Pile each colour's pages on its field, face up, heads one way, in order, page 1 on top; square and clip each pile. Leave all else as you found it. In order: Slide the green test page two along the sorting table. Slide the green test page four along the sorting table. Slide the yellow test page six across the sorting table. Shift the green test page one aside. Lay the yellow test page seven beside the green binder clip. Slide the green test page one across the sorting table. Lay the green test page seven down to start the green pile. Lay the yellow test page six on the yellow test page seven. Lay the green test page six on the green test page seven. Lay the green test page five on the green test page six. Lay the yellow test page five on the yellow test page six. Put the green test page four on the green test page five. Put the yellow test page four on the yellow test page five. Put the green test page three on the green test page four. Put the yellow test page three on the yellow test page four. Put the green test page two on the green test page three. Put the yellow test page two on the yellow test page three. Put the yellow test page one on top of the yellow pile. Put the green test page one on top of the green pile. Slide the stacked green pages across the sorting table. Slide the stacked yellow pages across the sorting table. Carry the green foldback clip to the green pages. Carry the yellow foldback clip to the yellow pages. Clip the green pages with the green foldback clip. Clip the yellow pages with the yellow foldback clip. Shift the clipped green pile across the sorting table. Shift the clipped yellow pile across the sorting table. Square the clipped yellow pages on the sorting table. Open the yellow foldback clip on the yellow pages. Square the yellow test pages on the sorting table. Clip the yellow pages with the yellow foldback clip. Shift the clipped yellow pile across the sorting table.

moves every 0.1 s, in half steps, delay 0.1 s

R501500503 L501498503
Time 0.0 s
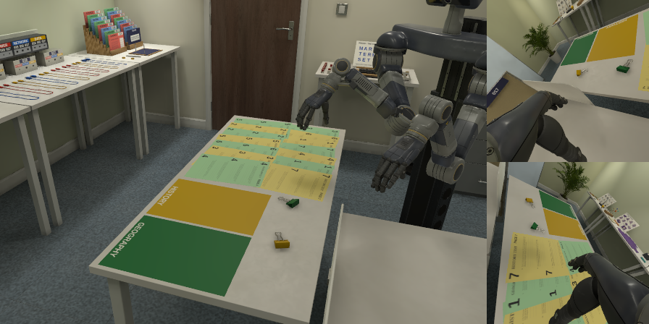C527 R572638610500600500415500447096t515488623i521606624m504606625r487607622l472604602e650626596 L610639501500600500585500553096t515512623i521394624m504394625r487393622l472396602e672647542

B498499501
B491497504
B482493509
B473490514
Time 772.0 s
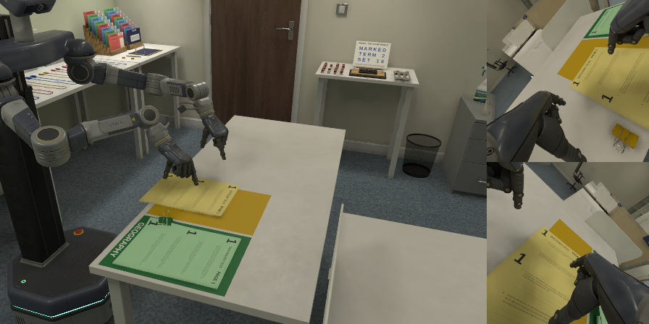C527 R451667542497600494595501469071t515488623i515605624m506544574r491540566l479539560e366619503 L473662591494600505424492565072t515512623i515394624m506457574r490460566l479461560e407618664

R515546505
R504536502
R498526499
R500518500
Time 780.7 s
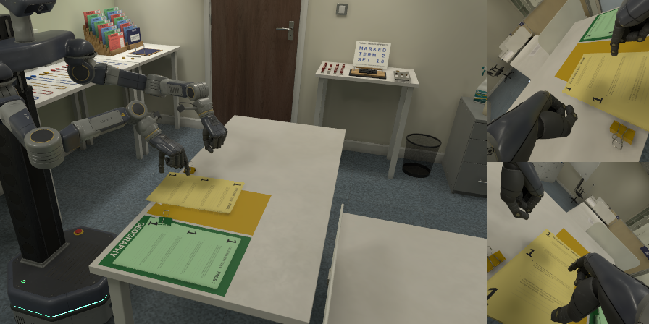C527 R443661549509599492597490478051t515502625i515592626m506544574r491540566l479539560e361619497 L472662591495600503431494572000t535434602i521458563m505460564r490463559l478463554e405621666

R456506544496494465500t500515500i500489500e482528492 L475502502490532498500
R457506542498492466500t500514500i500488500 L474504504490532498500
R457506542498492466500t500511500i500488500 L472504503490532498500
R458506540496494463500t500508500i500488500 L473502501491532496500
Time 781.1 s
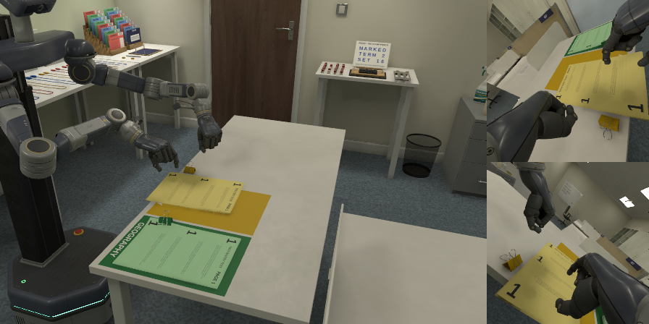C527 R434662558536593491592463484029t515518624i515580626m506544574r491540566l479539560e357626496 L466663591497600497450502587000t535435602i521458563m505460564r490463559l478463554e402626670

R458506540496494463500t500501500i500493500e490534513 L475502502491532496500e494512504
R458506540496494465500t501512497i502485497m500500499r500500498l500500499e495530515 L475504502492532499500e495510502
R458506540496494465500t500503500i500496500m500500501r499500500l499500500e497530521 L475504502490530498500e495512498
R458506540496494463500t501511497i501488497m500500499r500500499l500500499e498530523 L475504502490530498500
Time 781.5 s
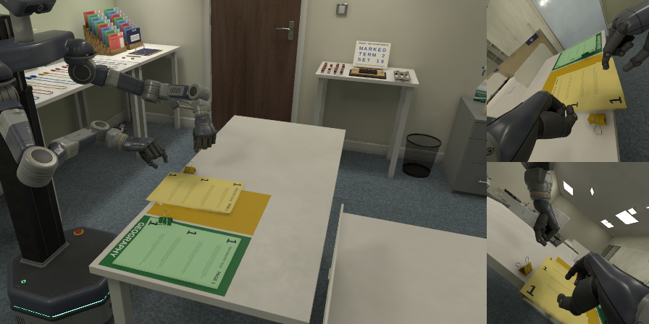C527 R426663568560580491579440489016t515525624i516568625m506544574r491540566l479539560e354635498 L461664591498600490473509596000t535435602i521458563m505460564r490463559l478463554e400629672

R458506540496494463500t499496501i498503501m500500501r500500501l500500501e503528528 L474502504490532498500
R461508539496494465500t500507498i500493498m500500499r500501500l501500500 L472502503491532496500
R475516526496496465500t499495502i499506502m500500501r500500501 L475504502491532496500
R493528510496498465500 L475504502492532499500
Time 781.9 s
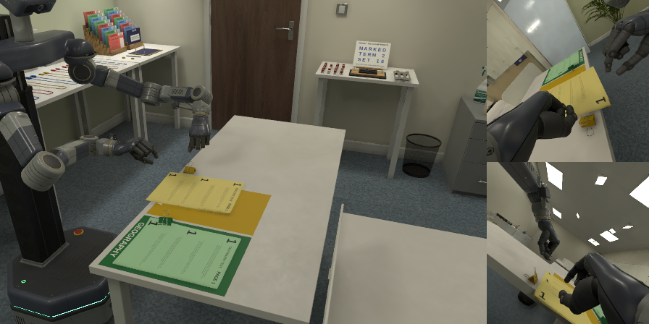C527 R417664577579560493560420494008t515530623i515562624m506544574r490540566l479539560e354641505 L455665592498598483497517598000t535435602i521458563m505460564r490463559l478463554e399632671

R503534499498500466500 L476502500492532499500
R503536497498500466500 L476504500493530497500
R503534497498500466500e480538526 L482502501495520498500
R503534497498500466500e468548527
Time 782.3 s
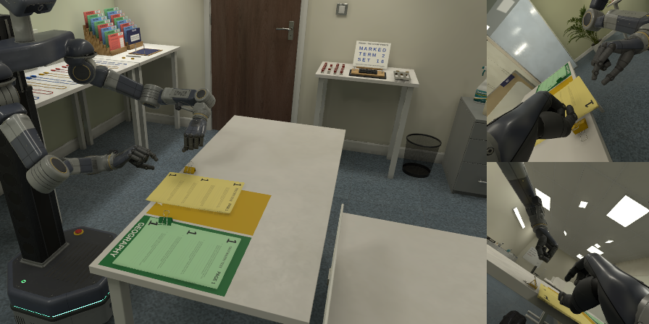C527 R418671578592537493537407497012t515528624i515566626m506544575r490540566l479539559e354647510 L450666592495597477521523595000t535435602i521458563m505460564r490463559l478463554e399634669

R503536497497500468500e469546535
R505536498497500468500e474544543 L498498499500500500500
R505536498498500466500e477540551
R503536497497500468500e489532561
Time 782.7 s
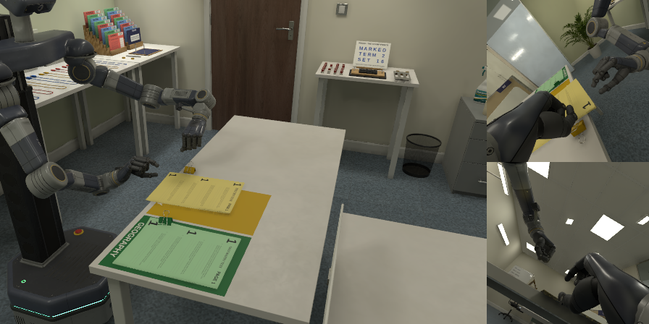C527 R419678578599512492512401499013t515528624i515566626m506544575r490540566l479539559e347657518 L450666592494597476524524594000t535435602i521458563m505460564r490463559l478463554e399634669

R501524498498500479500e498518545
R499508497499500493500
hold
hold
